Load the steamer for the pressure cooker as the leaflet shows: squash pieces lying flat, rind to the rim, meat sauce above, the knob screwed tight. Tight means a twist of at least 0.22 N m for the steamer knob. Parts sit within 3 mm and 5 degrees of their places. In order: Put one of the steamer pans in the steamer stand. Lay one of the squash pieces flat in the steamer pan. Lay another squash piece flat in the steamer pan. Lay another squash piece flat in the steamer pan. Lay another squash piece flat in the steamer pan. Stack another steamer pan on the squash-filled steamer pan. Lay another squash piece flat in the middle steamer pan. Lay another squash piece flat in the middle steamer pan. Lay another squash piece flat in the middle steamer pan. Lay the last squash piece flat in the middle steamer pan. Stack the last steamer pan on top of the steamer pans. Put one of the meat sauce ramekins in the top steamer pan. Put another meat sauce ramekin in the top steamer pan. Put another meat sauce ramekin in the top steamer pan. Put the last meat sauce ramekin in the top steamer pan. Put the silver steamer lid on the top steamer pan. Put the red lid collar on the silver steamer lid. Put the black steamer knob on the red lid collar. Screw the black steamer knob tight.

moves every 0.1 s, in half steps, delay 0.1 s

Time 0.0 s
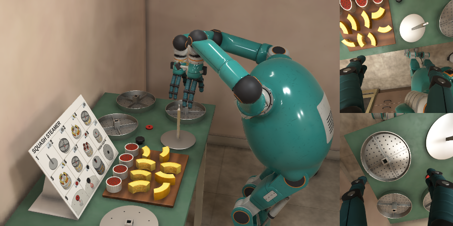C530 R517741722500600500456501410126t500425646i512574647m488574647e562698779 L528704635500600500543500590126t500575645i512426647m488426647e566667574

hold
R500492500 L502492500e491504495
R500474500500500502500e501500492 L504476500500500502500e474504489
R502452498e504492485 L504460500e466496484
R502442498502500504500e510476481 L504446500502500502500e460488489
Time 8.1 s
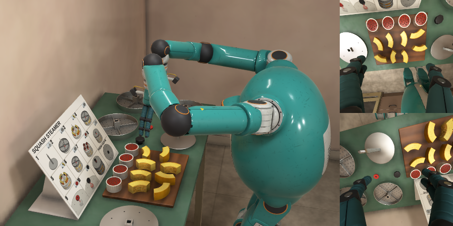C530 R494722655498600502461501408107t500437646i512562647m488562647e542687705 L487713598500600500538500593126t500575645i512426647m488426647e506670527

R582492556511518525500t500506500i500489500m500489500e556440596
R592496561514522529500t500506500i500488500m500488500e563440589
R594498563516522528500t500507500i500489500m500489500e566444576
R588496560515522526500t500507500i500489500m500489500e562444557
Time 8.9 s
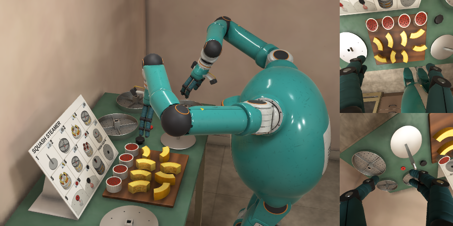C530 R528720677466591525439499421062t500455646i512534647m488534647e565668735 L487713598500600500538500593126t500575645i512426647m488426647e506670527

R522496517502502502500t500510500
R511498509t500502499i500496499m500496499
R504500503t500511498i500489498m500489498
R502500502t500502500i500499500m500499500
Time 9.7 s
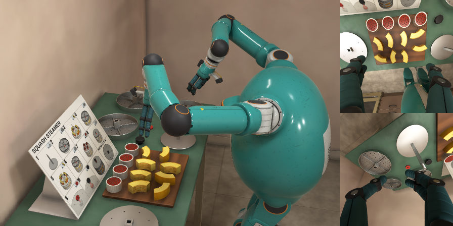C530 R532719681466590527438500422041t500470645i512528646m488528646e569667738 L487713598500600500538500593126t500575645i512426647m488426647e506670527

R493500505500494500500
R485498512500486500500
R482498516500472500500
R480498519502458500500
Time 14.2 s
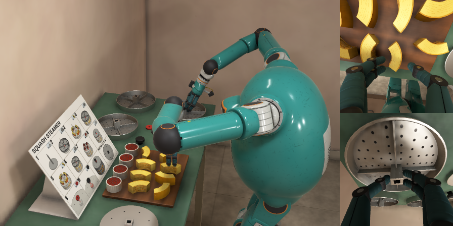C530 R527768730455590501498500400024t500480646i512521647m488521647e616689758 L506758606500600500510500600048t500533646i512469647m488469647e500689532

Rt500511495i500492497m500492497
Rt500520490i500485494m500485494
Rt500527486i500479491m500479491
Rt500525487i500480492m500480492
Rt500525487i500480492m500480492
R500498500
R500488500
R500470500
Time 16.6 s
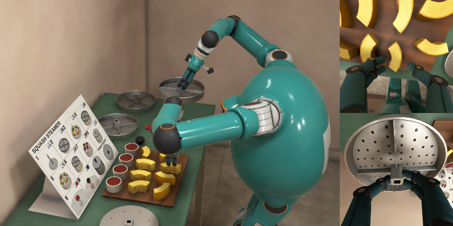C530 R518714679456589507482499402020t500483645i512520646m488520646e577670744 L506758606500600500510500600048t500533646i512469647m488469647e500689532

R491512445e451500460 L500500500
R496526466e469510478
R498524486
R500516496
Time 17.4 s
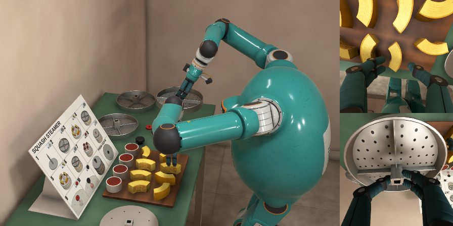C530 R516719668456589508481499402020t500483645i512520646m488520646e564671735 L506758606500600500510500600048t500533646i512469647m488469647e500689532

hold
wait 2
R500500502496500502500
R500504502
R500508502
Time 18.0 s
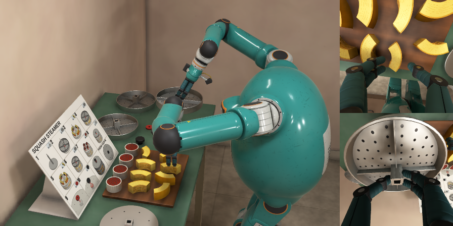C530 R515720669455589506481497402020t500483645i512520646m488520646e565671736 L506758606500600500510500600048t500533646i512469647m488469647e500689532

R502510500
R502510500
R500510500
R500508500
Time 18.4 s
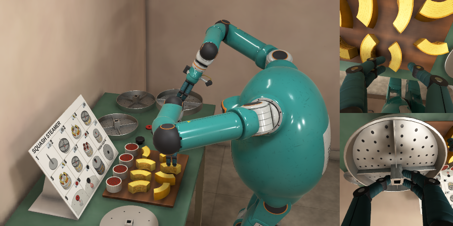C530 R515722669455589506481497402020t500483645i512520646m488520646e565673736 L506758606500600500510500600048t500533646i512469647m488469647e500689532

R500506500
hold
hold
hold
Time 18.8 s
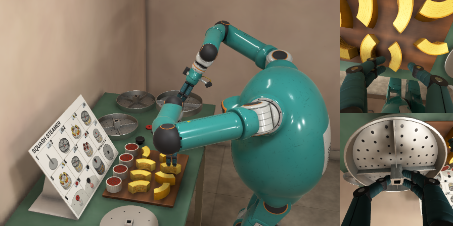C530 R515724669455589506481497402020t500483645i512520646m488520646e565674736 L506758606500600500510500600048t500533646i512469647m488469647e500689532

R502504500
R502518500
R500530500
R500534500
R500538498
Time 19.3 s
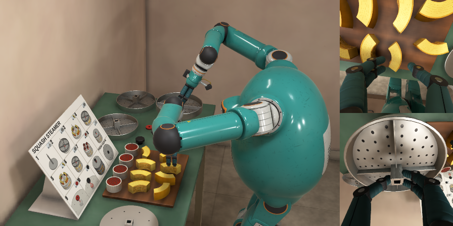C530 R515727669455589506481497402020t500483645i512520646m488520646e564676736 L506758606500600500510500600048t500533646i512469647m488469647e500689532

R502548500
R502558500
R500572500
R500578500
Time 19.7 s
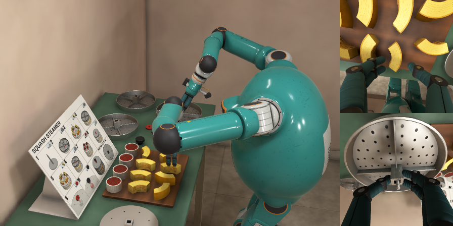C530 R515738669455589506481497402020t500483645i512520646m488520646e563683737 L506758606500600500510500600048t500533646i512469647m488469647e500689532

R500576502
R500572500
R502564500
R502552500
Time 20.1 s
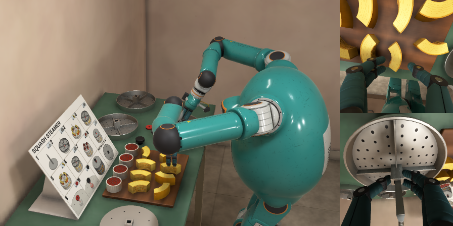C530 R515755669455589506481498402020t500483645i512520646m488520646e562694736 L506758606500600500510500600048t500533646i512469647m488469647e500689532

R500542500
R500528500
R502518500
R500508500
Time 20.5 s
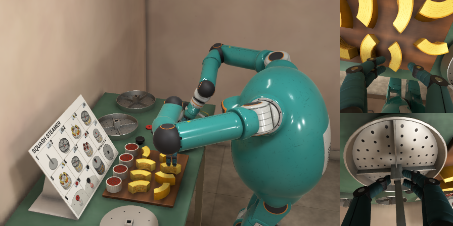C530 R515765669455589507481498402020t500483645i512520646m488520646e563701736 L506758606500600500510500600048t500533646i512469647m488469647e500689532

hold
hold
R500504500t500513495i500490497m500489497 L494510501t500495500i500505500m500505500
R500502500t500500501i500499500m500499500 L488518501502498500500
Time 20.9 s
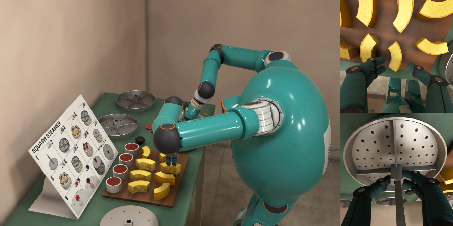C530 R515766669454589507481498402019t500483645i512520646m488520646e563701736 L506758606500600500510500600048t500533646i512469647m488469647e500689532

Rt500499500i500501500m500501500 L490526501t500495500i500505500m500505500
R500500500t500498500i500503500m500503500 L498528498500498500500t500495500i500505500m500505500
R504494501t500497499i500504500m500504500 L500520500t500495500i500505500m500505500
R508484501t500491500i500508500m500508500 L500510500t500495500i500505500m500505500
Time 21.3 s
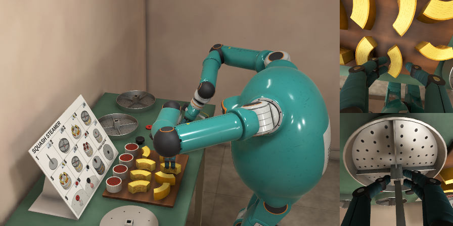C530 R515766669455589506481498402024t500480645i512522647m488522647e563702736 L504763606500600500509500600036t500528646i512474647m488474647e500692532

R516470498t500488500i500508500m500508500 L500504500t500495500i500505500m500505500
R522460497t500491500 Lt500495500i500505500m500505500
R522460497t500495500 Lt500499500i500501500m500502500
R518466498 Lt500496499i500503499m500503499
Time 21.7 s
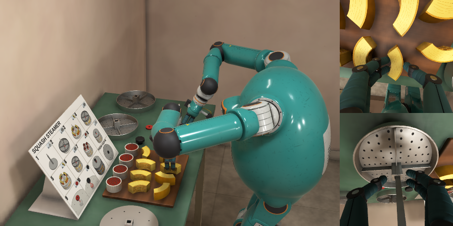C530 R519760668454589506481497402043t500470645i512530647m488530647e563698737 L504764606500600500508500600026t500523646i512479647m488479647e500693532

R512476499 Lt500492497i500506498m500506498
R508486499 Lt500488496i500509497m500509497
R504494500 Lt500489496m500508497
Lt500489496i500509497m500509497
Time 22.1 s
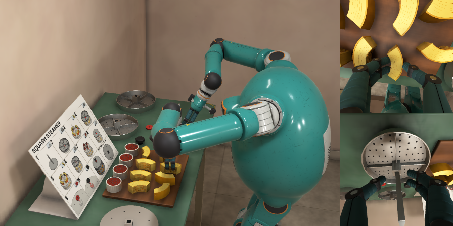C530 R522754668454589506481497402045t500468645i512531647m488531647e563695737 L504765606500600500508500600025t500522645i512480647m488480647e500693532

R500498500
hold
hold
hold
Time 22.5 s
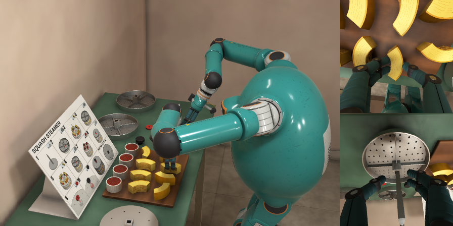C530 R522754668455589506481497402045t500468645i512531647m488531647e563695737 L504765606500600500508500600024t500521645i512480646m488480646e500693532

R500488500
R500472500 L500498500
R498446500 L500486500
R496426500 L500474502
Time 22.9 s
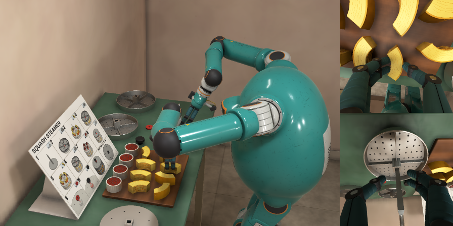C530 R522750668454589506481497402045t500468645i512531647m488531647e563693737 L504764606500600500508500600024t500521645i512480646m488480646e500693532

R486422504500502500500 L496458513e495474511
R471432508500504500500 L490452530500496500500e487472528
R443456515500506500500 L479460561498490500500
R420486524500508500500 L471476590498484500500
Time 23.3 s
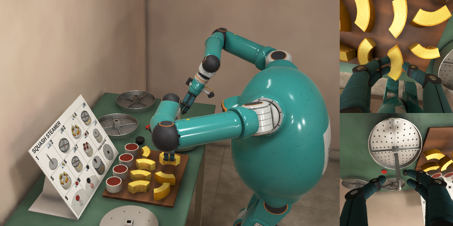C530 R517734669454589507479497402045t500468645i512531647m488531647e564683737 L503755611500600500506500600024t500521645i512480646m488480646e499688535

R410510541500510500500e498504498 L465486609500474500500
R413524559500512500500 L462492620500468500500
R419530579500512500500 L463498624500466502500
R429534593502514500500 L465502623500464502500
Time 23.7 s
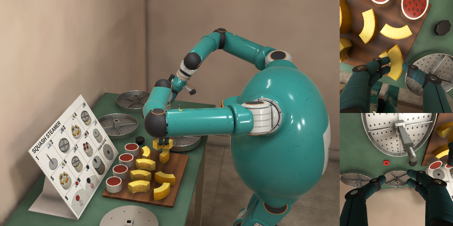C530 R499737680456589511472498404045t500468645i512531647m488531647e563683737 L496752635501600500487501599024t500521645i512480646m488480646e493690557

R436534603502514500500 L467502623500464502500
R441534608500514500500 L475502624500464502500
R445536610500514500500 L491504620500466504500
R449534609500514502500 L506502610502470504500
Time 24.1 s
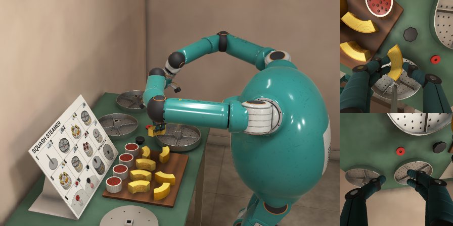C530 R485744702459590515462498408045t500468645i512531647m488531647e567688740 L491753662501600499461502592024t500521645i512480646m488480646e494692584

R451534609502514500500 L526502592502476502500
R453532609502514500500e498512498 L543502573502480502500
R453534609502514500500e493514493 L548504559502488502500
R453532609502514502500e486518488 L542506545500494502500
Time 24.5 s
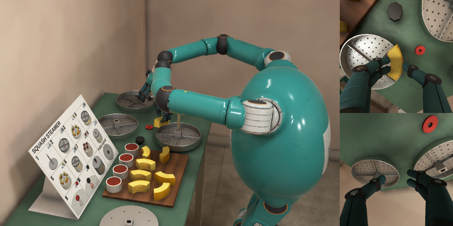C530 R475752727461590520452499412045t500468645i512531647m488531647e568692741 L498754680500600499446501584024t500521645i512480646m488480646e501693605

R458532598500510500500 L528510527
R462528585500506500500 L513512510502500500500
R470520568 L502508502
R476514551502502502500 L500504500
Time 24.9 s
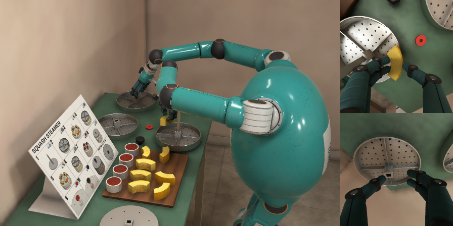C530 R467758747463590523447499415045t500468645i512531647m488531647e564696737 L503756685500600500444500583024t500521645i512480646m488480646e505694611

R484510534
R490506519
R495502509
R497500504
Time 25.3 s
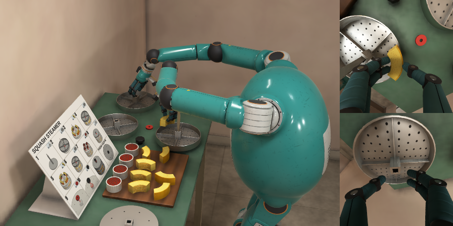C530 R465760754463590523446500416045t500468645i512531647m488531647e560698734 L503756685500600500444500583024t500521645i512480646m488480646e505694611

hold
hold
hold
L503502496
L507504489
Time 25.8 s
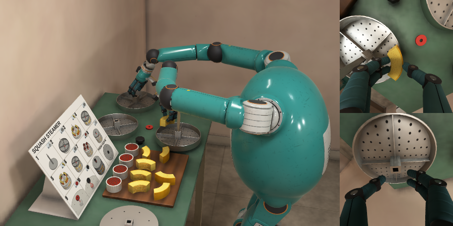C530 R464760754463590523446500416045t500468645i512531647m488531647e560698734 L503756685500600500444500583024t500521645i512480646m488480646e505694611

L508508485498500498500
L508514485
L509522489
L505526493
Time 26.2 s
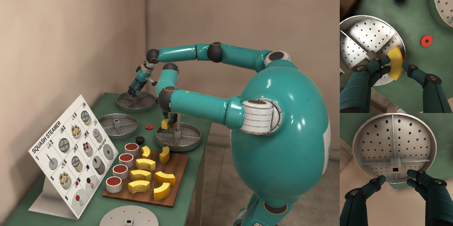C530 R464760754463590523446500416045t500468645i512531647m488531647e560698733 L505759682501600499444501583024t500521645i512480646m488480646e504695608

L503524496
L502522500
L500516500
L500510500
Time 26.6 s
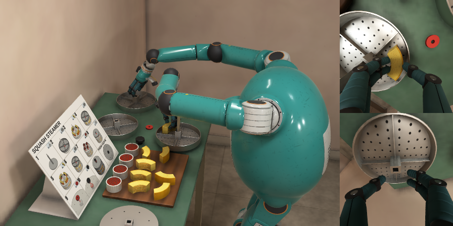C530 R464760754463590524446500416045t500468645i512531647m488531647e560698734 L505764682501600499444501583024t500521645i512480646m488480646e503698608

hold
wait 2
Lt500495499i500505499m500504499
L500498500t500501500i500501500m500501500
L500496500t500501500i500498500m500498500
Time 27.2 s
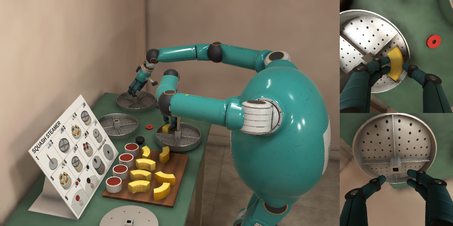C530 R464760754463590524446500416045t500468645i512531647m488531647e560698734 L505764682501600499444501583025t500522645i512480647m488480647e503699608

L498492500t500502500i500497500m500497500
L498484502t500503500i500496500m500496500
L496474502t500508500i500492500m500492500
R500500500 L490462501t500509500i500491500m500491500
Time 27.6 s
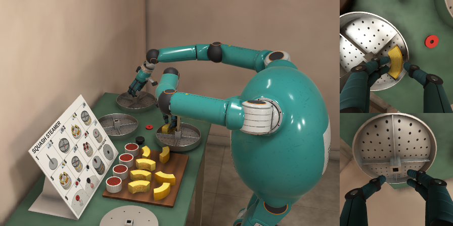C530 R464760754463590523446500416045t500468645i512531647m488531647e560698734 L505762682501600499444501583032t500525646i512476647m488476647e503698608

L483454494
L471468475
L462488452
L468502423500494498500
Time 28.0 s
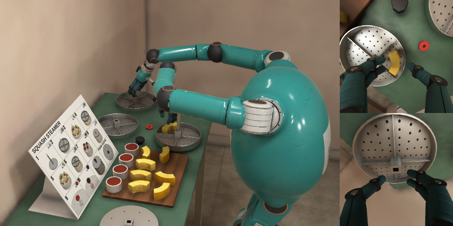C530 R464760755463590523446500416045t500468645i512531647m488531647e560698733 L500755678501600499444501583047t500533646i512468647m488468647e502693606

L484506403500486498500
L497508398500468500500
L506508401500450500500
L510508404500440498500
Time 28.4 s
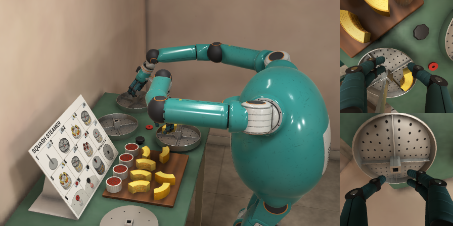C530 R464760754463590523446500416045t500468645i512531647m488531647e560698734 L497756658500600500431500572048t500533646i512468647m488468647e495693587

L513508408500440498500
L512508416500448500500
L511506428500456500500
L508506438500466498500
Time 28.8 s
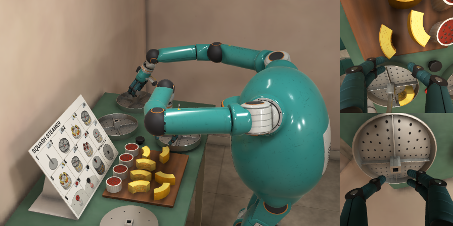C530 R464760754463590523446500416045t500468645i512531647m488531647e560698734 L499757639500600500408499538048t500533646i512468647m488468647e492694566

L508504449500478498500
L506504465498488498500
L501502480
L501500490
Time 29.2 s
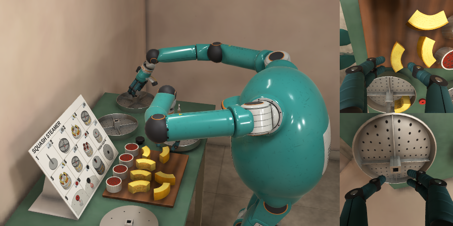C530 R464760754463590523446500416045t500468645i512531647m488531647e560698734 L500758629500600500403500524048t500533646i512468647m488468647e493694555

hold
hold
L500500500
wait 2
L500510500502500502500t500495500i500506500m500505500e500498498
L502518500
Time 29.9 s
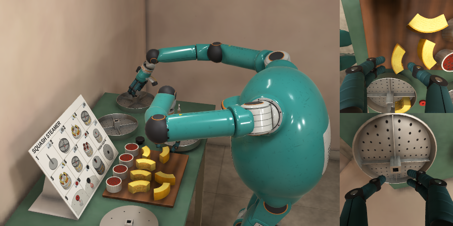C530 R464760754463590524446500416045t500468645i512531647m488531647e560698734 L500758629500600500403501524048t500533646i512468647m488468647e493694554

L502524500t500495500m500505500
L500526500t500495500i500506500m500505500
L500522500t500495500i500506500m500505500
L500512500t500495500i500506500m500505500
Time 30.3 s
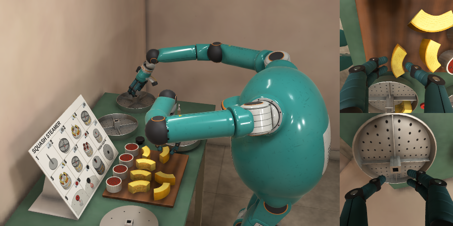C530 R464760754463590524446500416045t500468645i512531647m488531647e560698734 L500763629500600501403500524036t500527646i512474647m488474647e493696554

L500506500t500495500i500506500m500505500
Lt500495500i500506500m500505500
Lt500495500i500506500m500505500
Lt500500499i500501500m500505500
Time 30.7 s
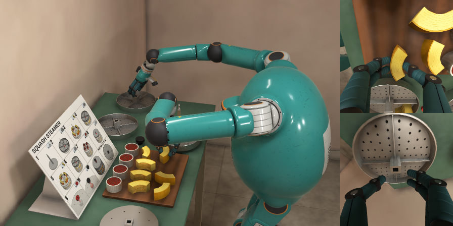C530 R464760754463590524446500416045t500468645i512531647m488531647e560698734 L500765629500600501403500524024t500522646i512481647m488480647e493697554

Lt500498499i500502499m500501499
L500500500t500494498i500505498m500503499
Lt500489497i500508497m500505498
Lt500487496i500510497m500508498
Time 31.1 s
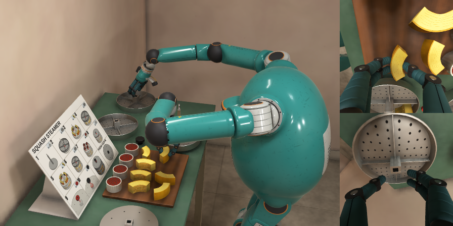C530 R464760754463590523446500416045t500468645i512531647m488531647e560698734 L500765629500600501403500524022t500521646i512482647m488482647e493697554

Lm500508497
Lm500509497
hold
Lm500508497
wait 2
L500486500
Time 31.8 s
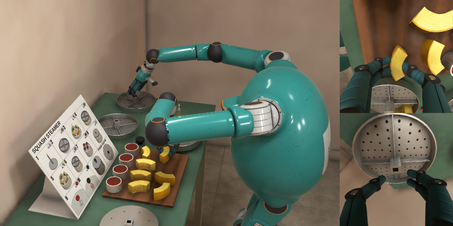C530 R464760754463590524446500416045t500468645i512531647m488531647e560698734 L500765629500600501403500524021t500520646i512482647m488482646e493697554

L500472500
L505456505500504500500
L514450512500510500500
L530460527500524500500
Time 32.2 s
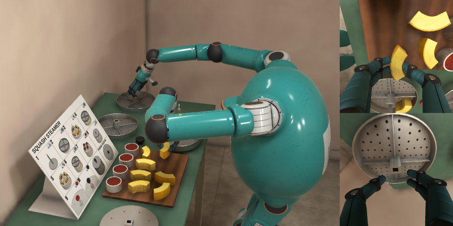C530 R464760754463590524446500416045t500468645i512531647m488531647e560698734 L501758629500600501403499526021t500520646i512482647m488482646e493694554

L543478539498538500500
L555490552498552500500
L562498559500560498500
L562502557500558498500
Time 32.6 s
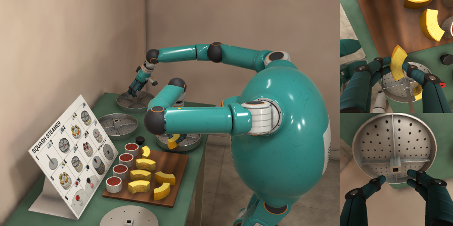C530 R464760754463590524446500416045t500468645i512531647m488531647e560698734 L511753638500600500417500555021t500520646i512482647m488482646e492692564

L557506551500552500500
L550508544500540500500
L543510539500526500500
L527510525502512500500
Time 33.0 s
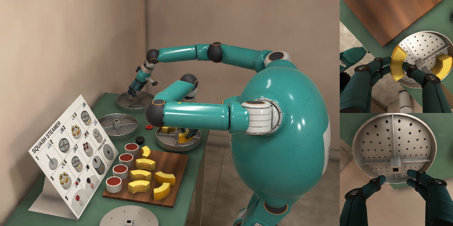C530 R464760754463590524446500416045t500468645i512531647m488531647e560698734 L523755649500600499440501580021t500520646i512482647m488482646e493693579

L511512511502504500500
L502508504
L500504502
hold
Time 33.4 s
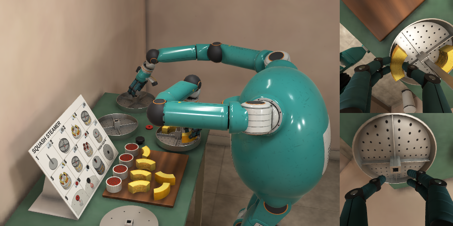C530 R464760754463590524446500416045t500468645i512531647m488531647e560698734 L526757651500600500443500582021t500520646i512482647m488482646e494695584

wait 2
L498502500
L494504503498500500500
L493508505
L493512505498502502500
